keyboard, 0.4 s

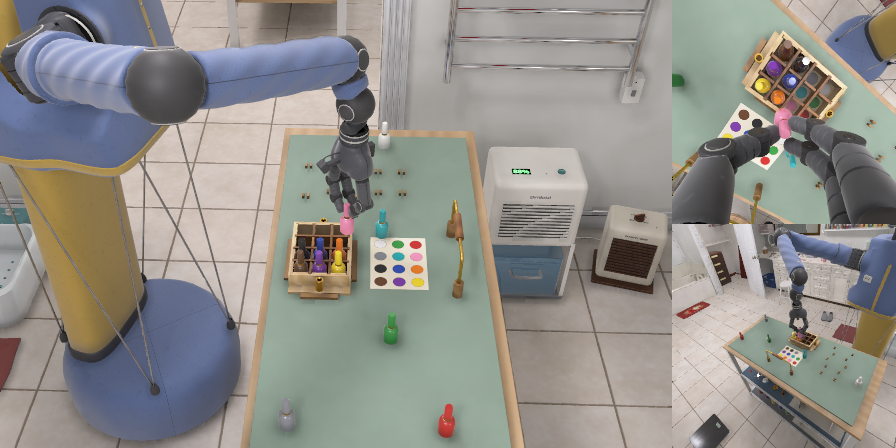R 30 1139 1370, -3 100 3, -52 -4 85, 5, tips 0 -15 175, 15 14 178, -15 11 176. Base. Camera 1309, 0 66 75, 100 0 0

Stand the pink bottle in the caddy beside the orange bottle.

> a12 f33 w13 x5
